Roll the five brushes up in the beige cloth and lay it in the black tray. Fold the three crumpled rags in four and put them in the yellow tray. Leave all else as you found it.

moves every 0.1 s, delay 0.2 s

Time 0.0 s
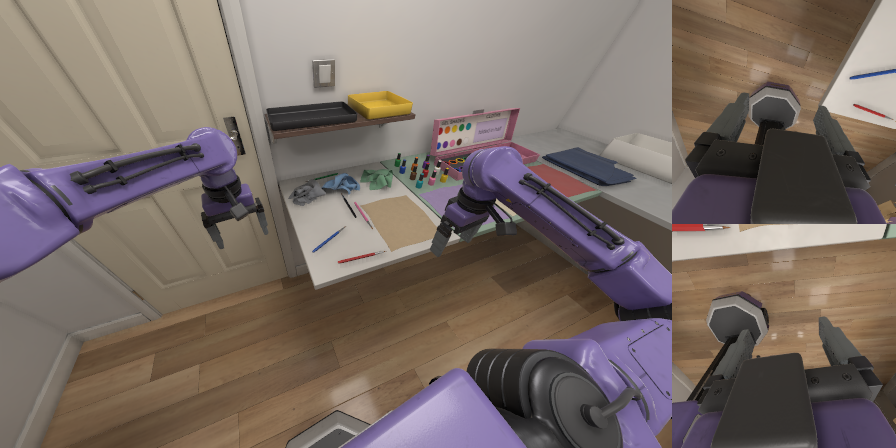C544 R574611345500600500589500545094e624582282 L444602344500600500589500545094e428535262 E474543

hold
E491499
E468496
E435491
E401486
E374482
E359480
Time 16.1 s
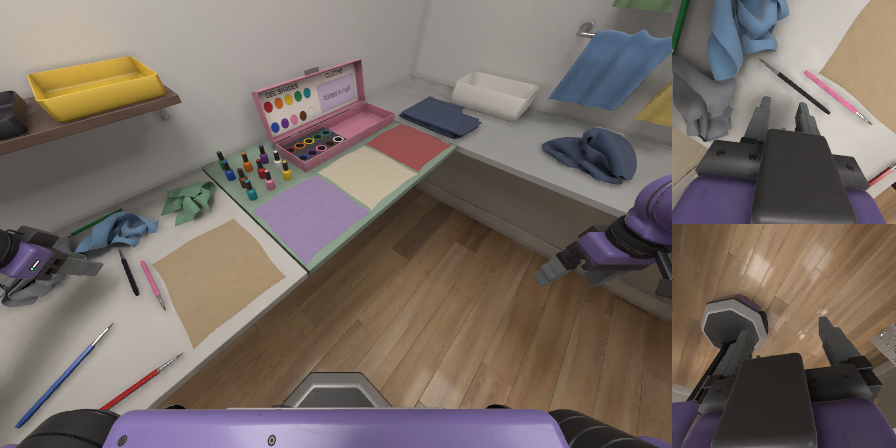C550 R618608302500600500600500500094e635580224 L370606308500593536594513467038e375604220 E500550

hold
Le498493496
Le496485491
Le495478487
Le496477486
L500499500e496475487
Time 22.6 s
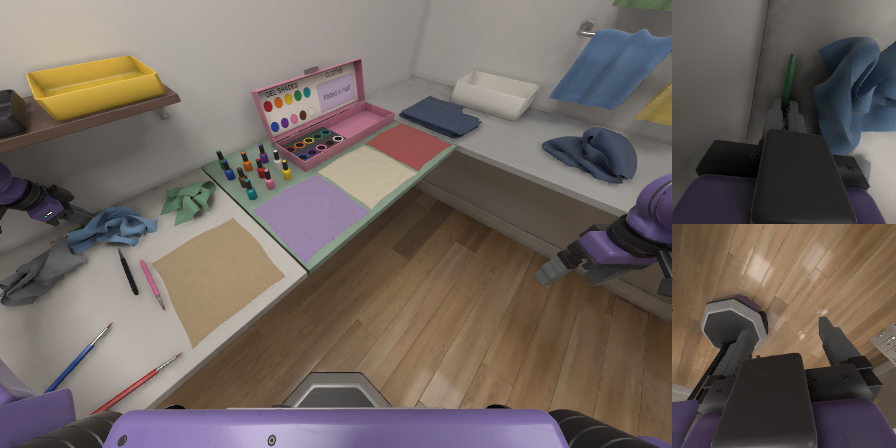C550 R618608302500600500600500501094e635580224 L329621352505595532575518436010e375569266 E500550

L500501501500500500497
hold
hold
hold
L499500500502500503500
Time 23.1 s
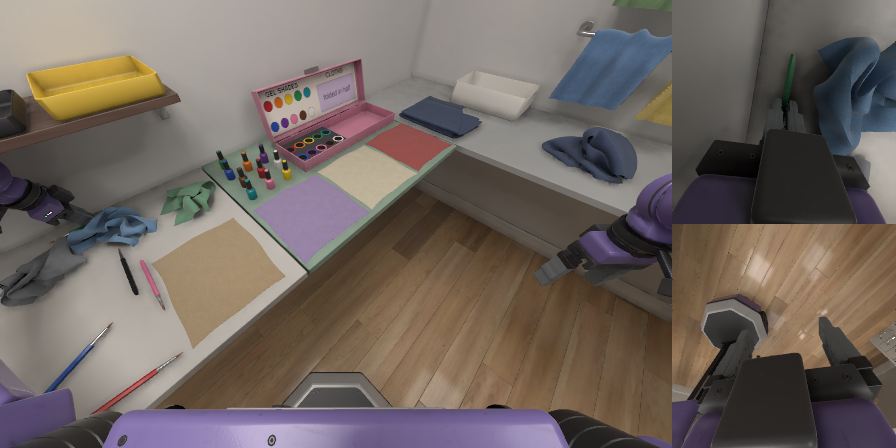C550 R618608302500600500600500501094e635580224 L329621352505595532575518436009e375568266 E500550

L499498500505500506500
L499494500508500509500
L500490499511500512500
L501487499513500513500
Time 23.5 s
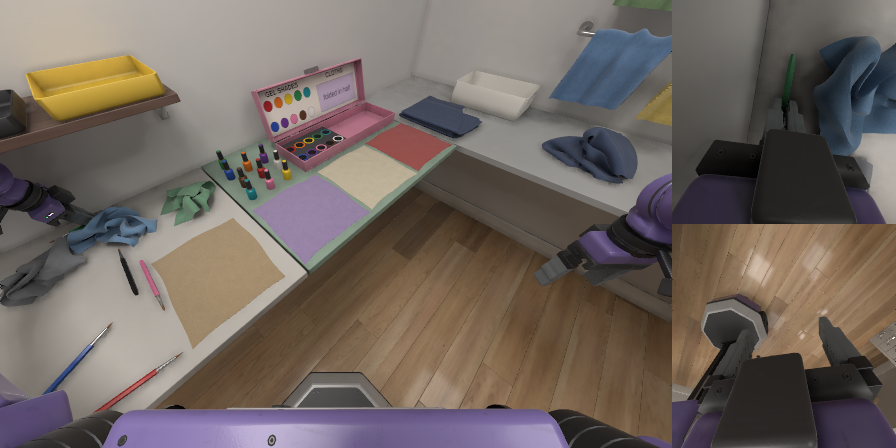C550 R618608302500600500600500501094e635580224 L329621352501594535574523437009e374568263 E500550

L502485499514500514500
L502482499514500514500
L503479499514500514500
L503477497514500514500
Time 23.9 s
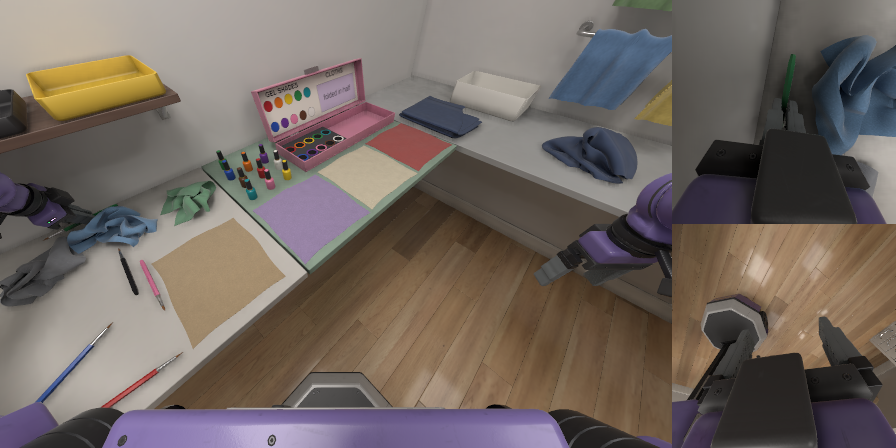C550 R618608302500600500600500500094e635580224 L329617352486587548569543442009e369571250 E500550

L505477496514500514500
L506480494513500514500
L510485491512500513497
L521490483
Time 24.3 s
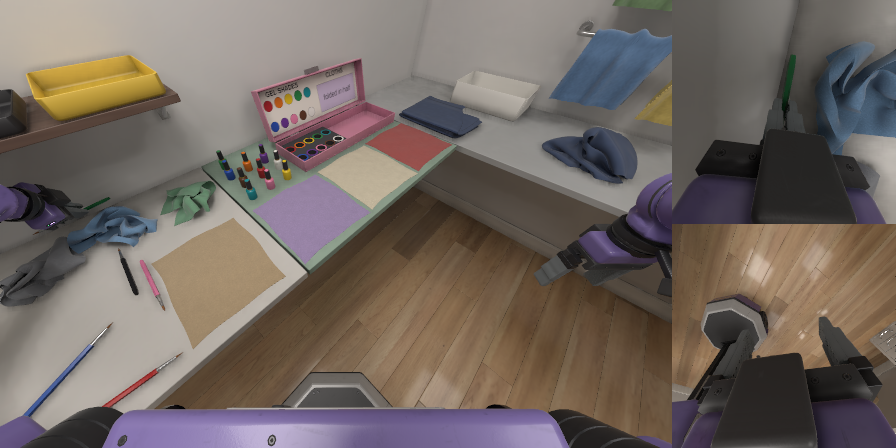C550 R618608302500600500600500500094e635580224 L330609351472574561560563451008e367577238 E500550

L534495473503500502500
L544498466499500498500
L549500463
L550501462497500498500
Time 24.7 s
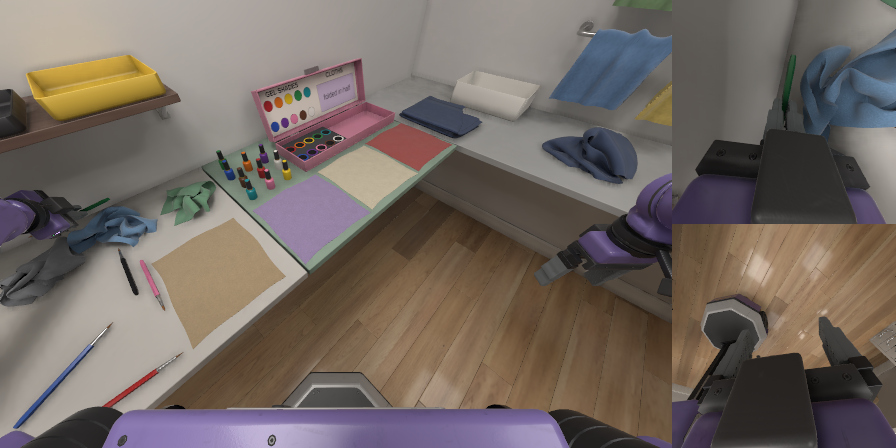C550 R618608302500600500600500500094e635580224 L339606344466566567554572457008e368584227 E500550

L549502463497501498500
L542502468
L533502476498501498500
L520502486498500498500
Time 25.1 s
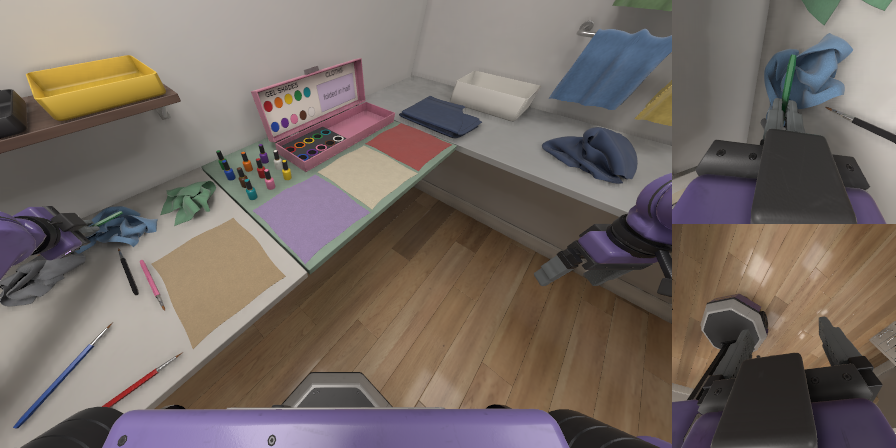C550 R618608302500600500600500500094e635580224 L355606332467568566555570455008e371590216 E500550

hold
hold
hold
L500500499
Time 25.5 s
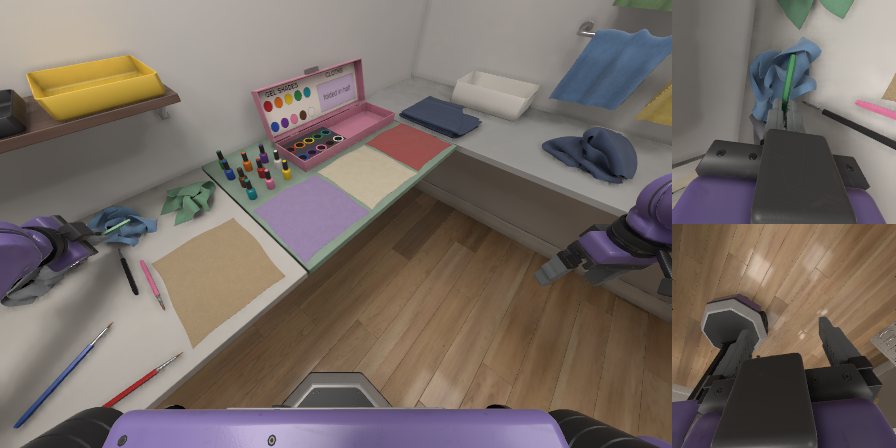C550 R618608302500600500600500501094e635580224 L362606327468569565556569454008e373592211 E500550

L502500499
L511500500498500498500
L524501501495501495500
L542502501491501492500
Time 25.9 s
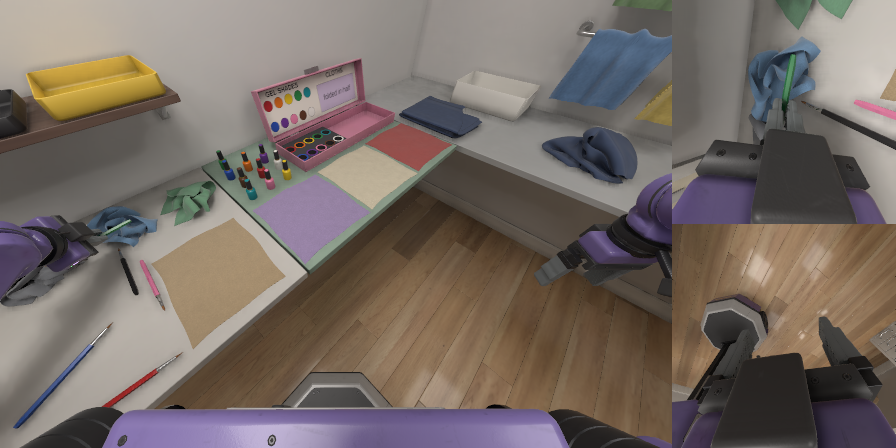C550 R618608302500600500600500501094e635580224 L363606327469569565557568454008e373592211 E500550

L556503501488502489500
L565503501485502487500
L567503501484503485500
L565503500483503484500
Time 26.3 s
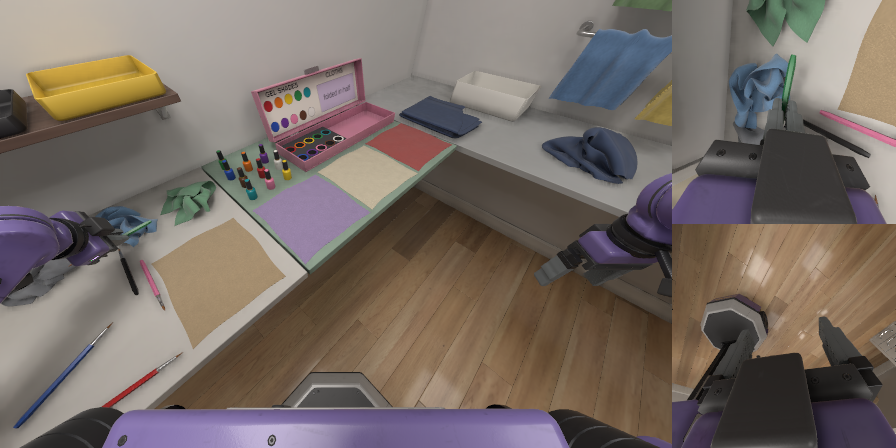C550 R618608302500600500600500500094e635580224 L377607327477578558562557447008e371588216 E500550

L562504500483503484500
L556504501484502485500
L551506501485502486500
L546510502487502487500
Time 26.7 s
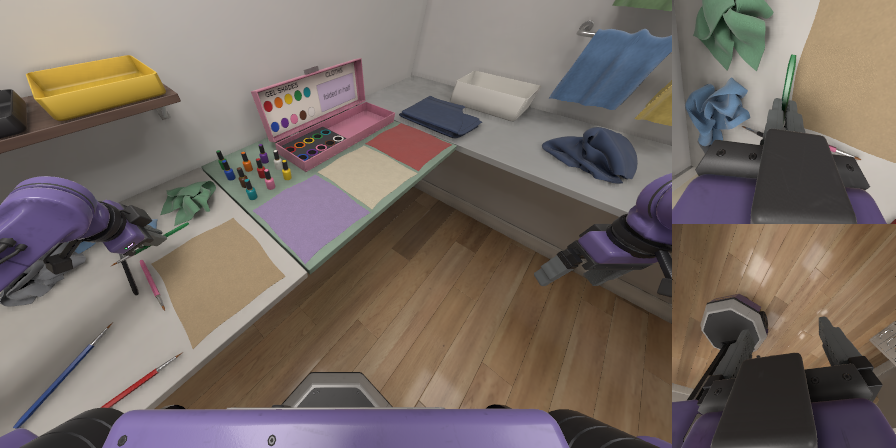C550 R618608302500600500600500500094e635580224 L399608327494591542569534436008e368580229 E500550

L542515502489502488500
L537521501489502488500
L531524500489502488500
L520522500492501491500
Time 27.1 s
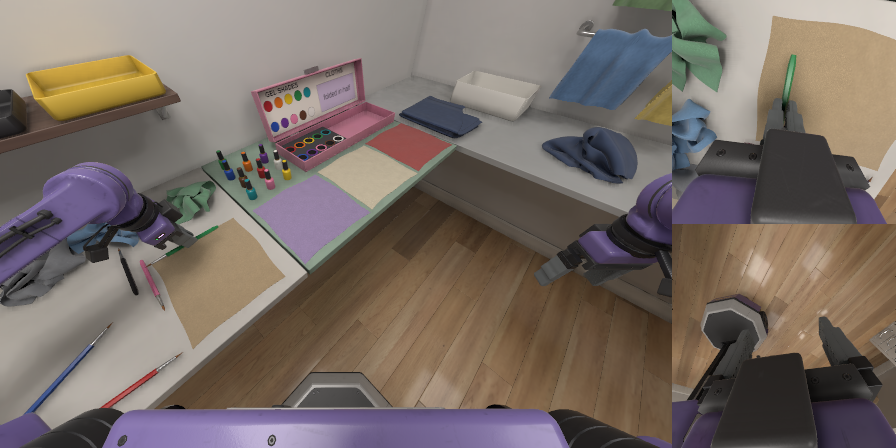C550 R618608302500600500600500501094e635580224 L415612328508596527571514431008e368574241 E500550

L509518500
L502512500
L500509499
hold
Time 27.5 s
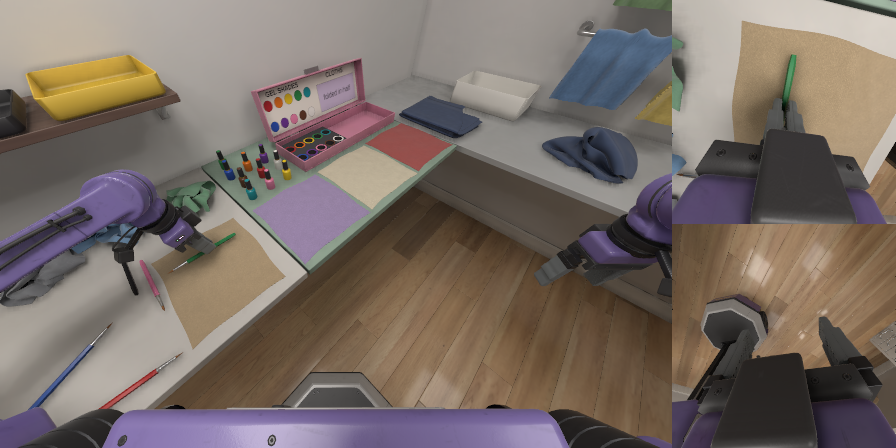C550 R618608302500600500600500501094e635580224 L421620328518597519571500429008e368572246 E500550

hold
hold
L500501500500501500510
hold
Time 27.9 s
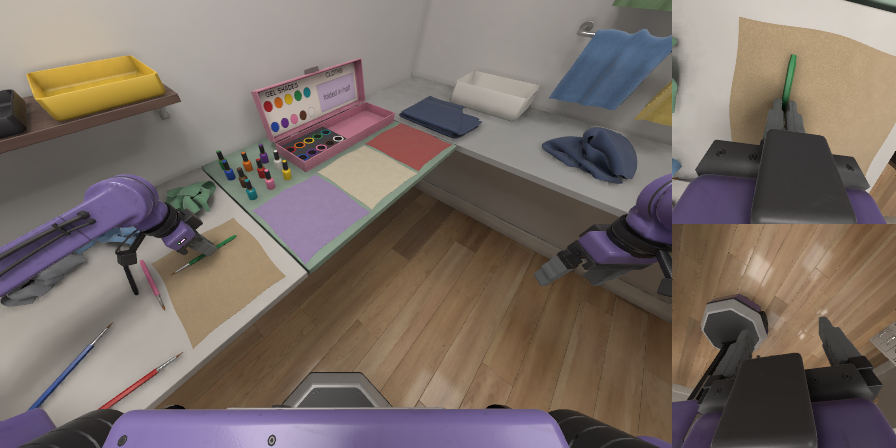C550 R618608302500600500600500501094e635580224 L421621328518597519571501429008e368573246 E500550

hold
hold
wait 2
L500490501500500500504
L500481500500500500508
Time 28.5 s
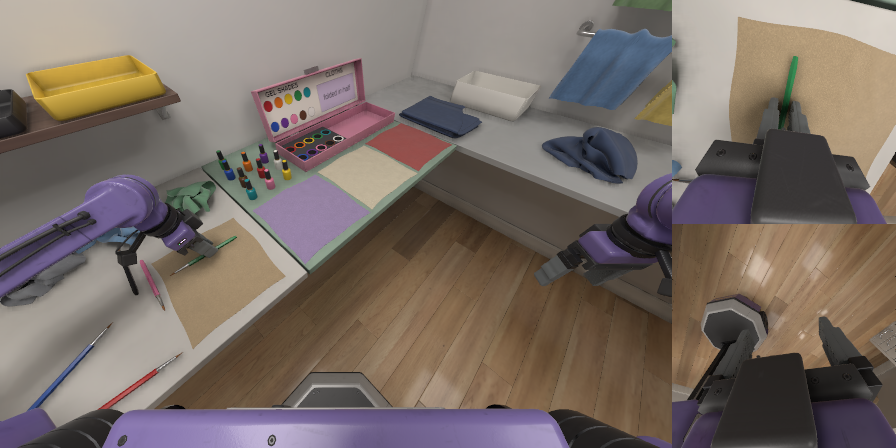C550 R618608302500600500600500500094e635580224 L421621328518597519570501429018e368573246 E500550

L500473500
L500473500
L500481500
L500490501
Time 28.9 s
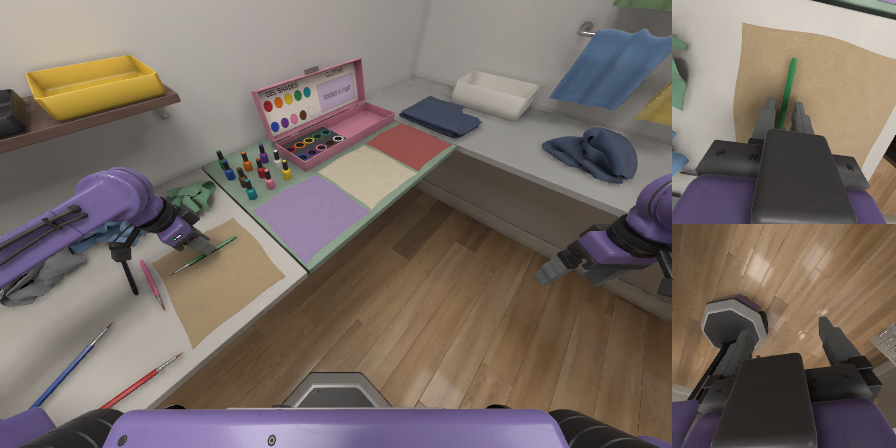C550 R618608302500600500600500501094e635580224 L421616328518597519570501429026e368572246 E500550

hold
hold
hold
hold
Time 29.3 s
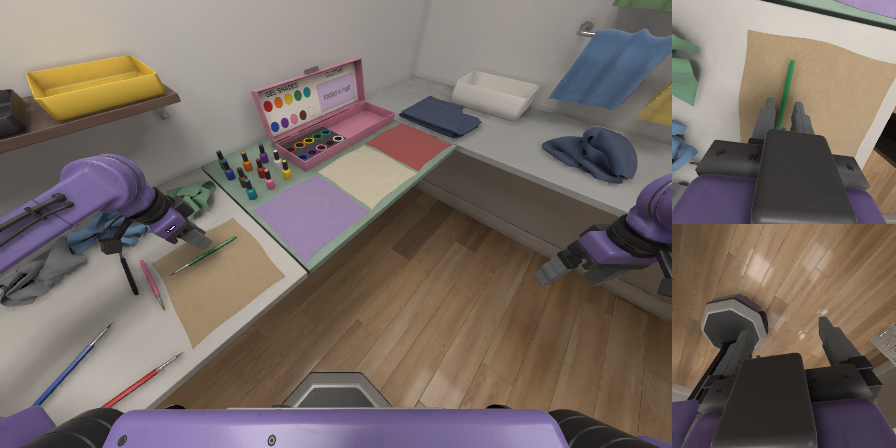C550 R618608302500600500600500501094e635580224 L421611328518597519570501429026e368571247 E500550

R500496500e500494499 L500496499e500494500
R500488500e500487499 L500488499e500487500
R500479500e500478500 L500479500e500479500
R500471499e500474501 L500472500e500475501
R500468500e500472501 L500469500e500472501
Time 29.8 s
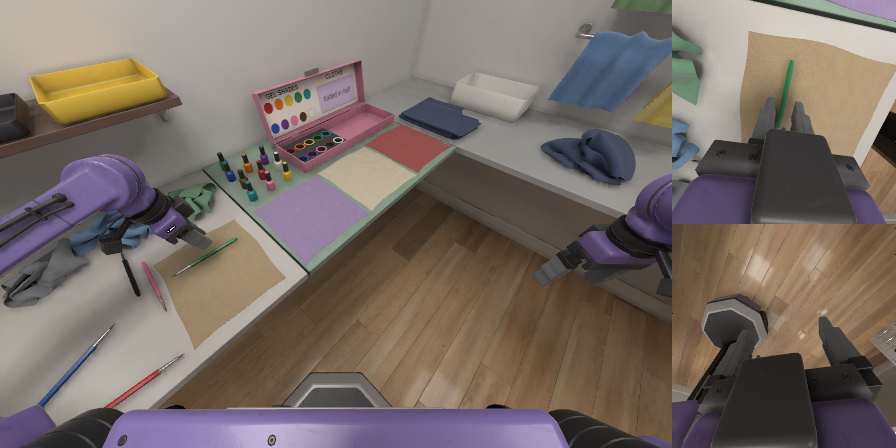C550 R618608302500600500600500501094e635580224 L421611328518597519570501429026e368571247 E500550

R500468500e500471501 L500468500e500471501
R500470500e500471501 L500470500e500471501
R500471500e500471500 L500471500e500471501
R500472500e500472500 L500472500e500471500
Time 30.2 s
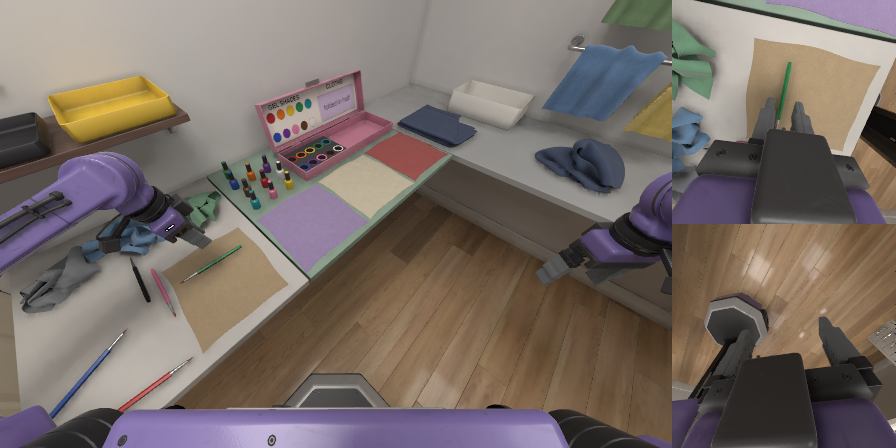C550 R618606302500600500600500500094e635581224 L421610328518597519570501429026e368572247 E500550

R500474500e500472499 L500473500e500472500
R500479500e500474498 L500478500e500473500
R500487500e500482498 L500486500e500482500
hold
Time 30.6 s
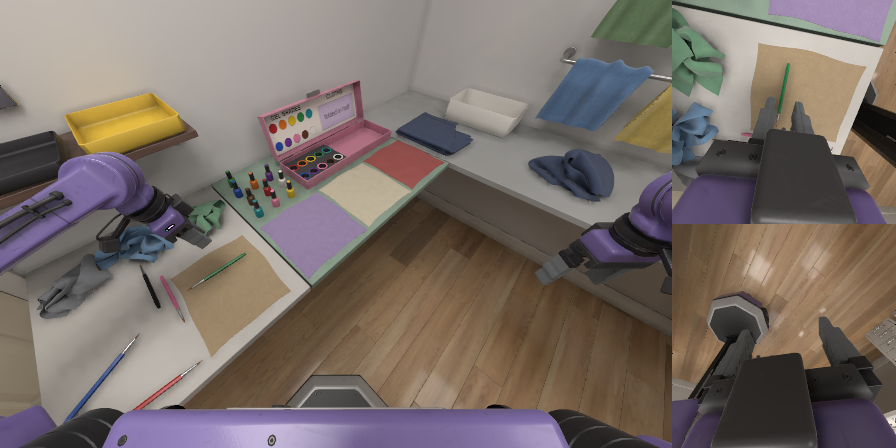C550 R618607302500600500600500500094e635581224 L421610328518597519570501429026e368572247 E500550

hold
R500499500 L500500500
hold
hold
B500500501
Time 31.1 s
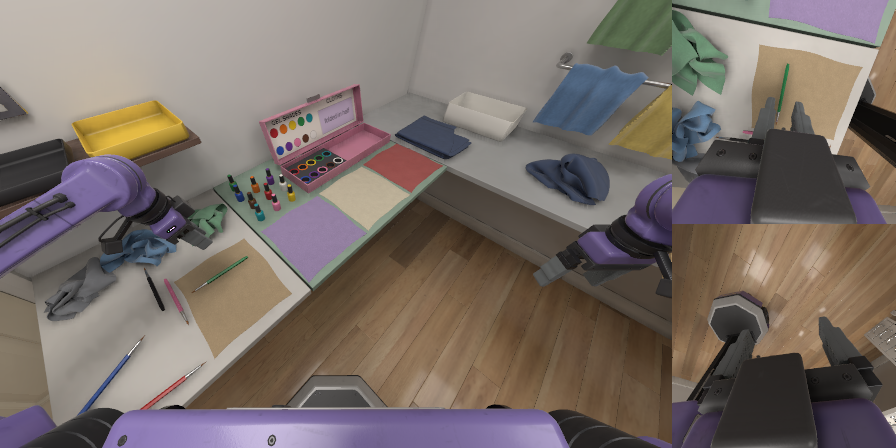C550 R618608302500600500600500501094e635580224 L421611328518597519570501429026e368571247 E500550

B500500507
B500500518
B500500531
R498499501 L498500499500499500500 B500500542
B500500552
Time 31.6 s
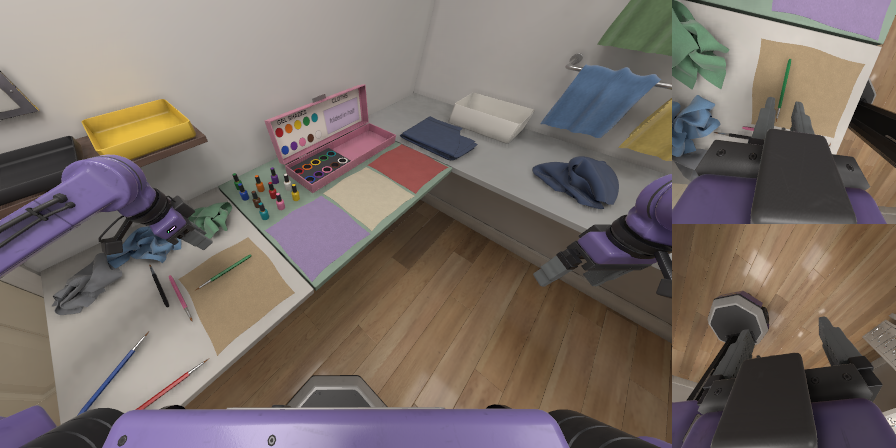C550 R618608302500600500600500501094e635580222 L421611328518597519570501429026e368571248 E500550

B500500560
B500500567
B499500573
B499500578
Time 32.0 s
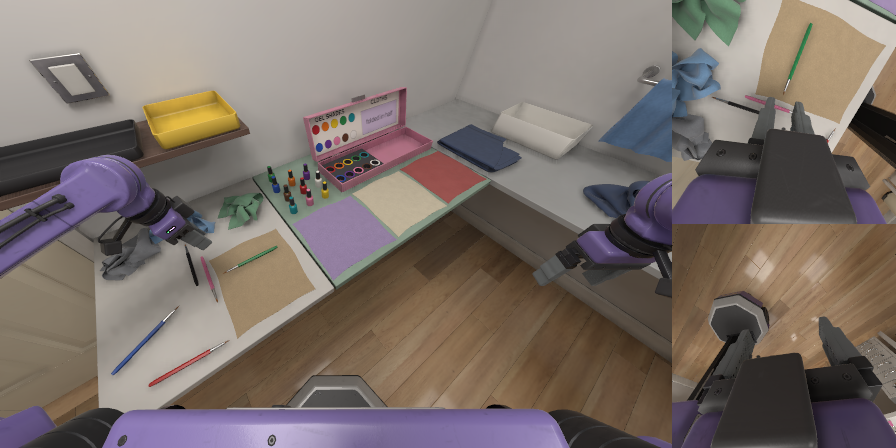C550 R618608302500600500600500501094e635580221 L421611328518597519571501429026e369571250 E500550

R499500500 L499500499 B499500582
B499500582
B499500580
B499500578
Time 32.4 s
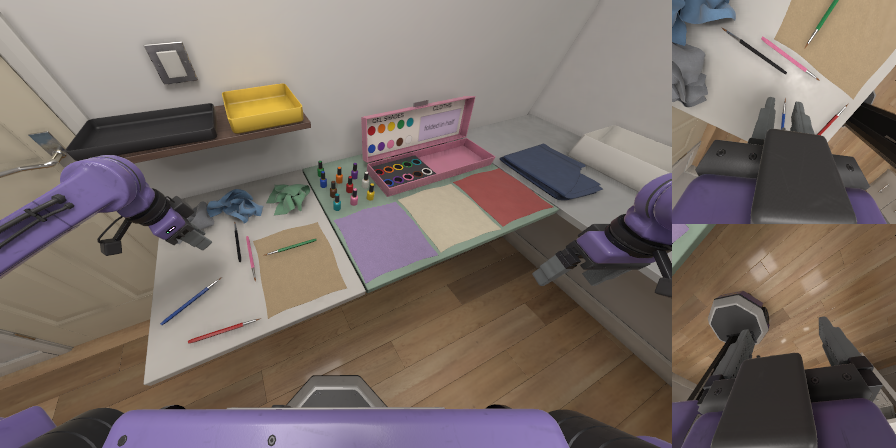C550 R618608302500600500600500500094e635580220 L421611328518597519571501429026e369571250 E500550

B499500573
B498501567
B498501559
L501499500 B499501551
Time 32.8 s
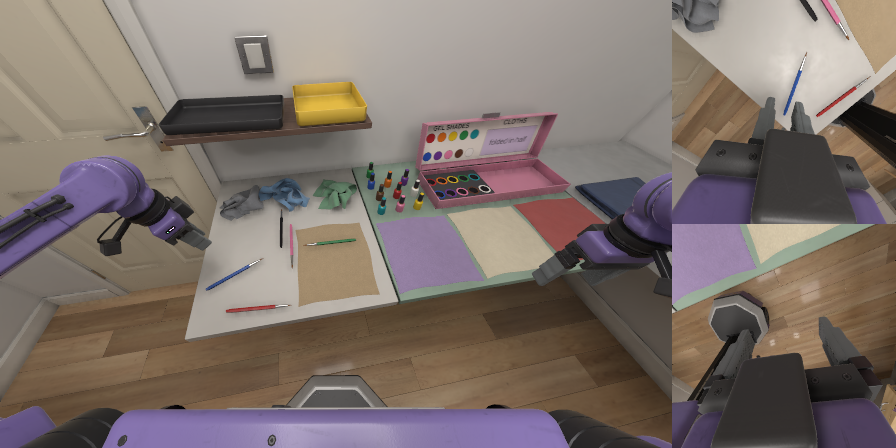C550 R618608302500600500600500501094e635579221 L421611328518597519571501429026e369571249 E500550

R501500499 B499501541
B499501529
B499501517
R502499498 L502499500
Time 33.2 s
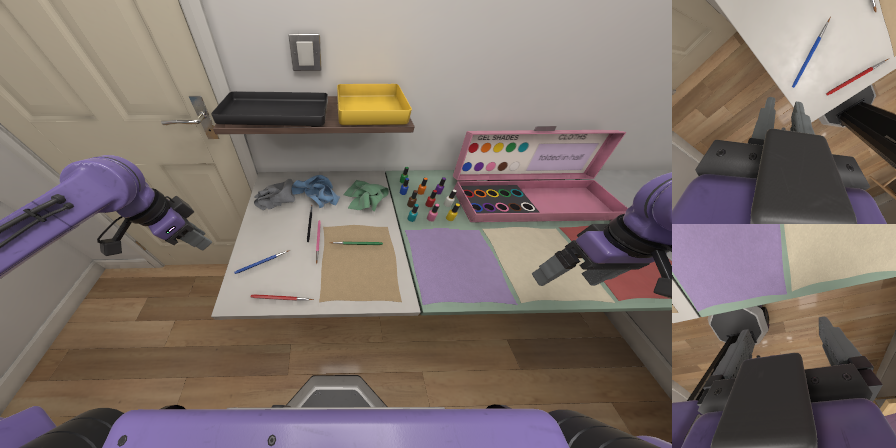C550 R618608302500600500600500500094e635579223 L421611328518597519571500429026e369571248 E500550

hold
L501500501
R500500500
hold
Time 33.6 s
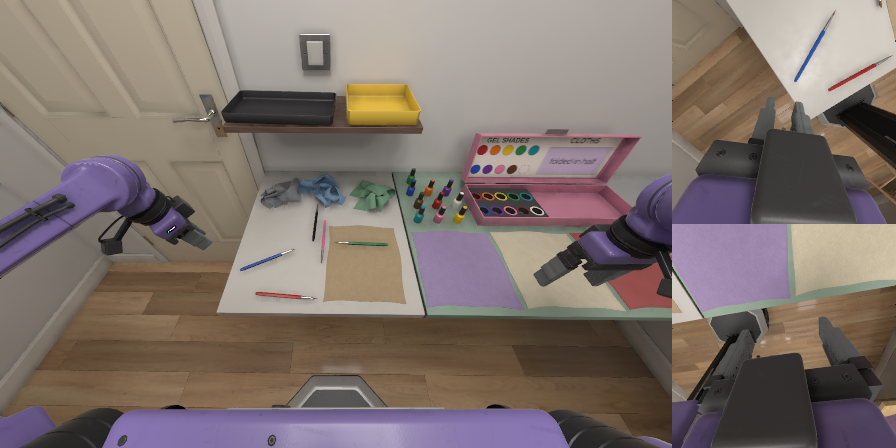C550 R618608302500600500600500500094e635580224 L421611328518597519571501429026e368571247 E500550

hold
hold
L507506502499501501500 B500500500
L515513504498503502500
L526524508497506504500
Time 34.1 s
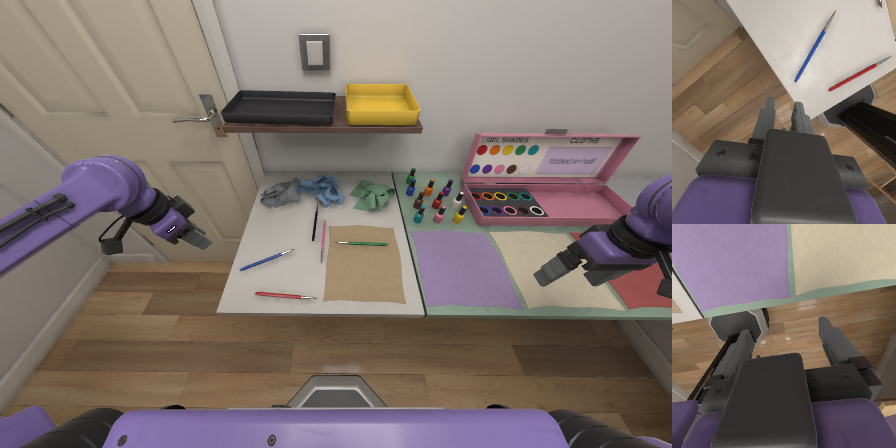C550 R618608302500600500600500500094e635580224 L421611328518597519571501429026e368571247 E500550

L534530510497508505500
L539535512496509506500
L540537512496510506500
L539539511495511507500
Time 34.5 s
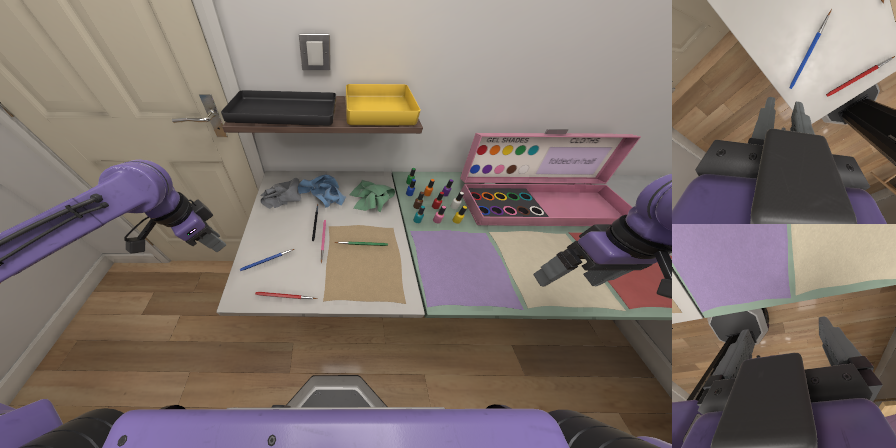C550 R618608302500600500600500501094e635580224 L429618330515598515567501425026e371568255 E500550

L537539510494513508497e529497550
L530539508494514509500e530502546
L523536506494514509500e528505539
L513530503496511506500e519507525
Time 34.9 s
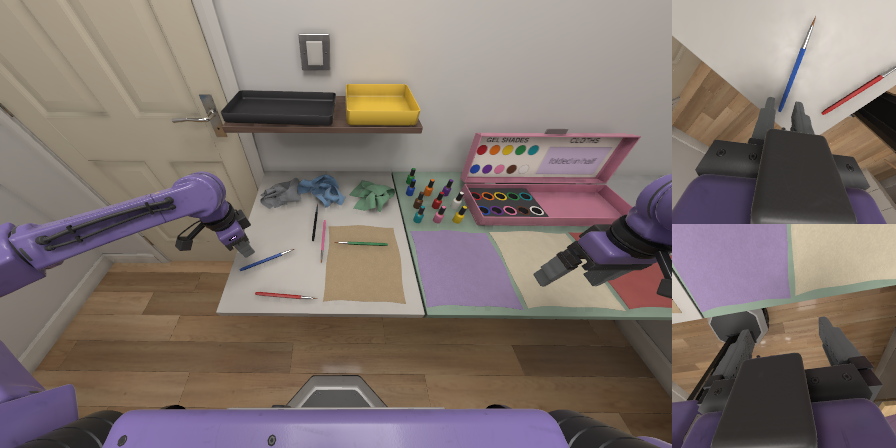C550 R618608302500600500600500500094e635580224 L442631334508599507556501417024e379565272 E500550

L505523501498506503500
L501519500
L499517500
L500514500
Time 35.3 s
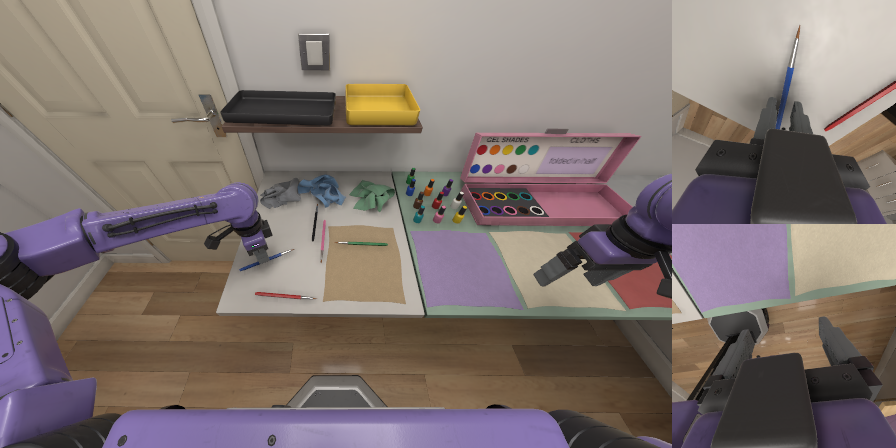C550 R618608302500600500600500501094e635580224 L448643336500600500544500410023e386568283 E500550

L500511500
hold
hold
hold
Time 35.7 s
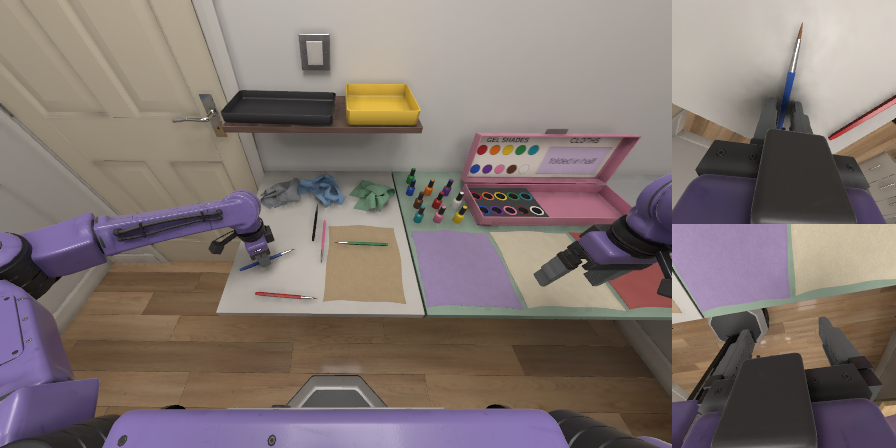C550 R618608302500600500600500500094e635580224 L448647336500600500544500410023e387569283 E500550

L500500500
hold
L500500500500500500494
hold
hold
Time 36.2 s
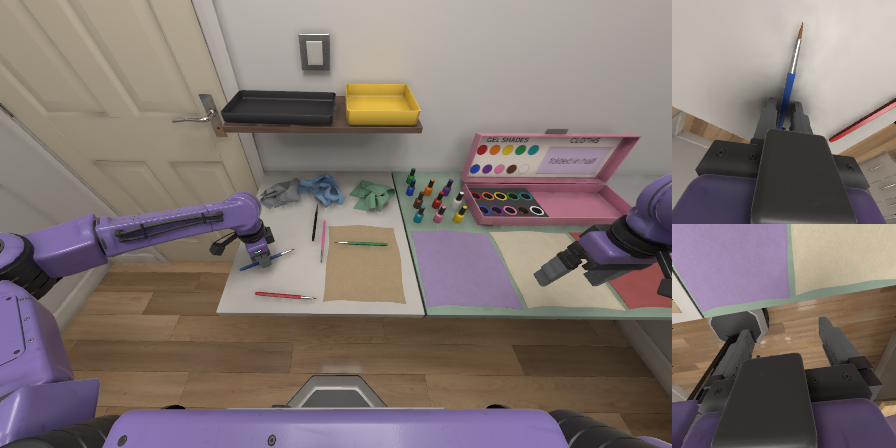C550 R618608302500600500600500500094e635580224 L448648336500600500544500410023e387569283 E500550

L500500500500500500494
hold
L500500500500500500497
hold
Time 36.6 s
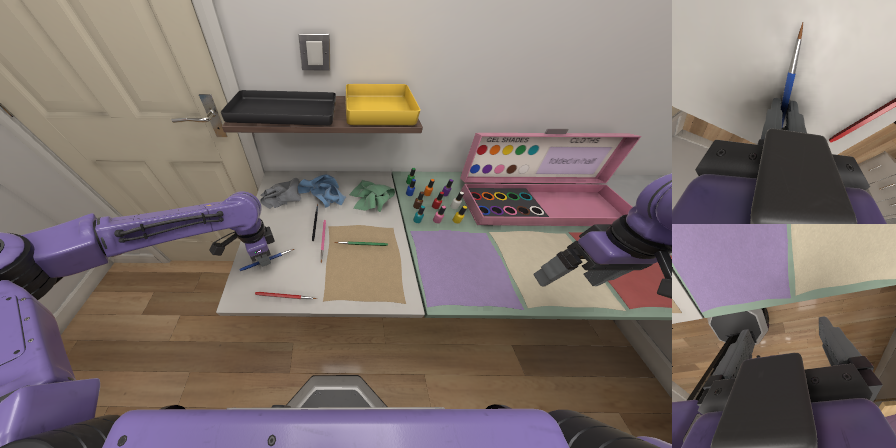C550 R618608302500600500600500501094e635580224 L448648336500600500544500410011e387569283 E500550

hold
L500500500500500500497
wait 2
L500494500
L501488500
L504480500500503500500
L510476501500507500500
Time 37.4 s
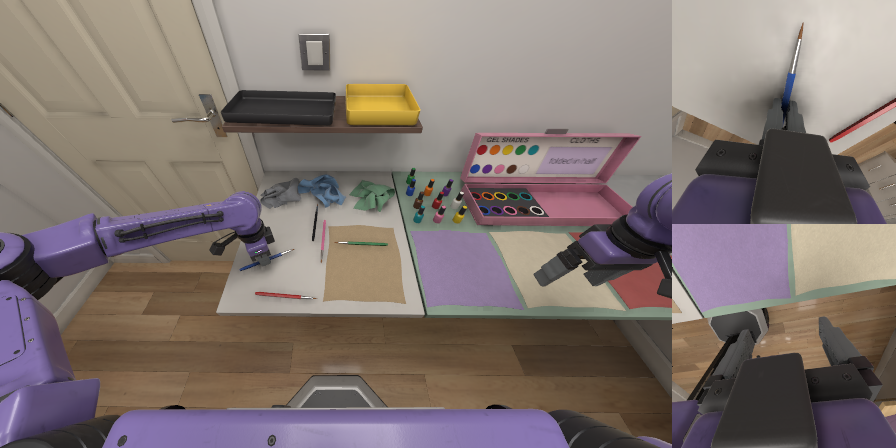C550 R618608302500600500600500501094e635580224 L448648336500600500544500410010e387569283 E500550

L527477504500512500500e514492513
L543482506500515501500e528494525
L556487508499516500500e538496532
L561491509500515500500e544497533
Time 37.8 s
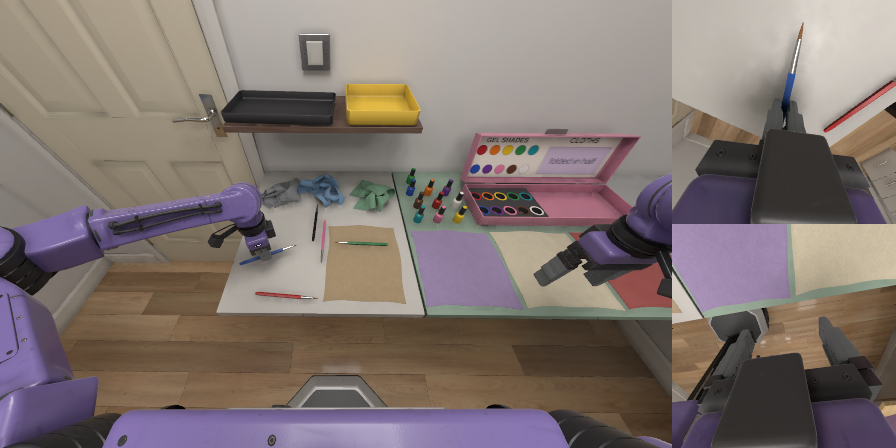C550 R618608302500600500600500500094e635580224 L451640337500600500538500408010e388566285 E500550

L563493509500514500500e547498531
L563496508500514500500e550498528
L563499508500512500500e552501525
L563502508500510499500e554504522
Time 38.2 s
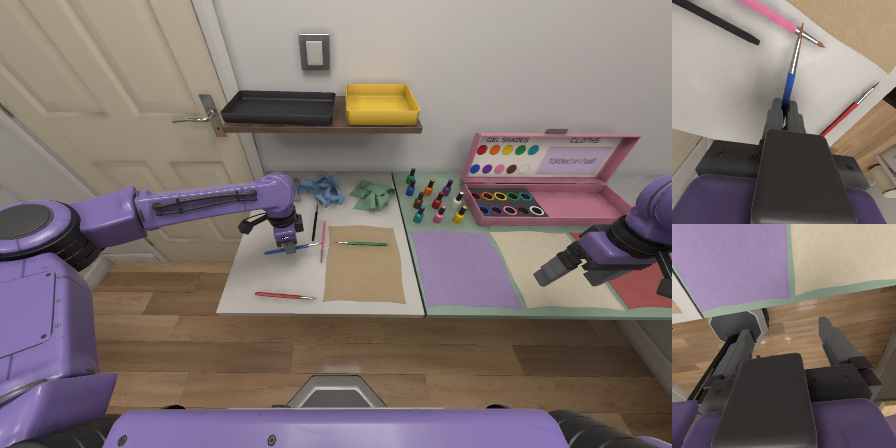C550 R618608302500600500600500500094e635580224 L471637339499600500520500402010e402565295 E500550

L563505509501507499500e554507518
L562508509501506499500e556512515
L561511509501506499500
L559514508501506499500
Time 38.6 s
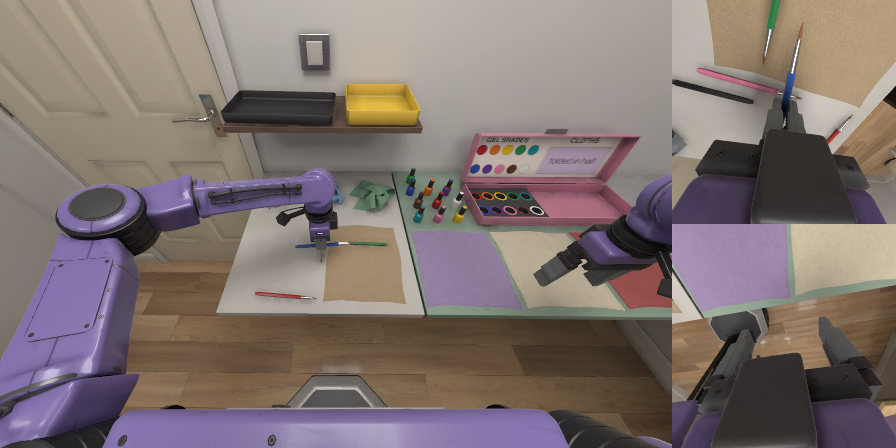C550 R618608302500600500600500501094e635580224 L493637343499600499508499400010e421565304 E500550

L550516507501507499500
L537518505501506499500
L521517503e522516500
L508515502501502500500
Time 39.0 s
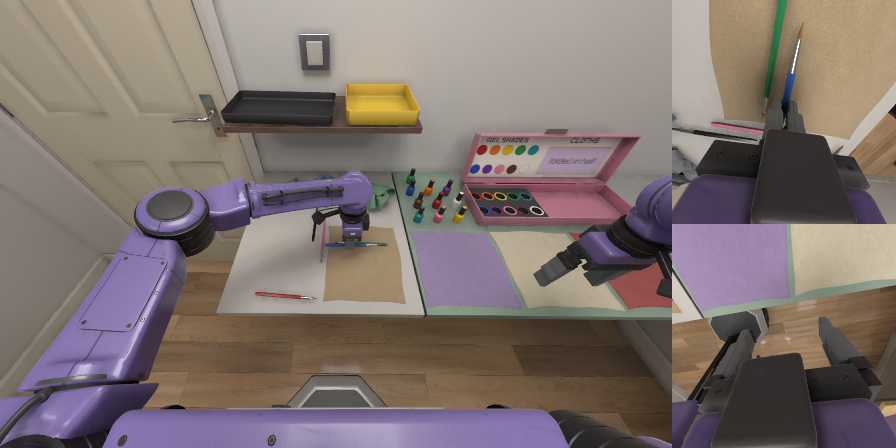C550 R618608302500600500600500500094e635580224 L513641345499600499500499400010e441570307 E500550

L501512501
L499509501
hold
L500503500
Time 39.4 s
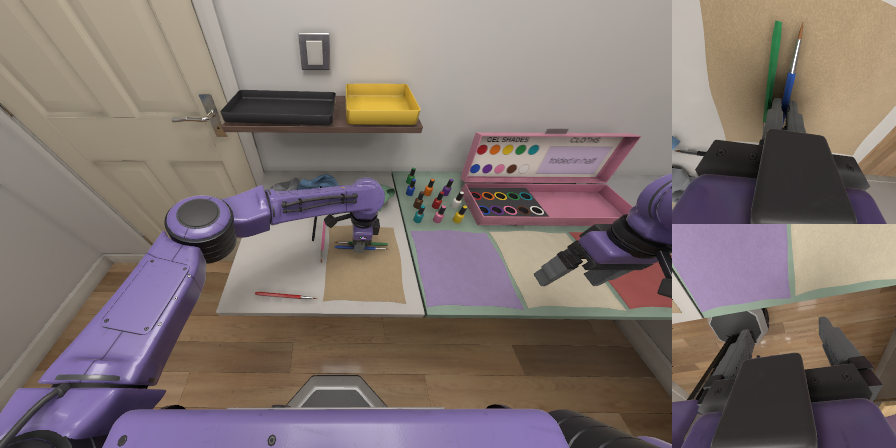C550 R618608302500600500600500501094e635580224 L518646346499600500496500400010e447574307 E500550

L500501500
hold
hold
L500500500500500500505
hold
